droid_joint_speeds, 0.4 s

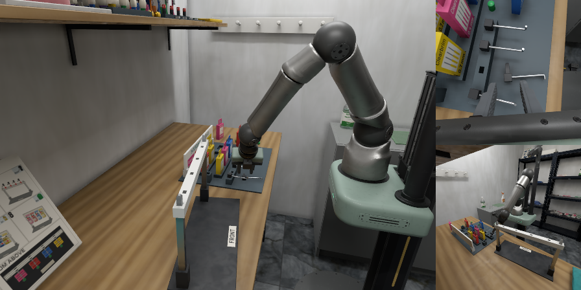R joints -52 40 -40 125 -15 26 109, 455 15 62, 12 -50 -86, -97 -23 0, 36. Torso joints 519. Base. Camera 306 994 573, 24 -89 -38, -96 -26 1

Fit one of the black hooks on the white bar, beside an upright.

[0.07, 0.23, 0.02, -0.02, 0.03, -0.17, 0.05, 0.67, 0.000, 0.000, 0.000, 0.000]
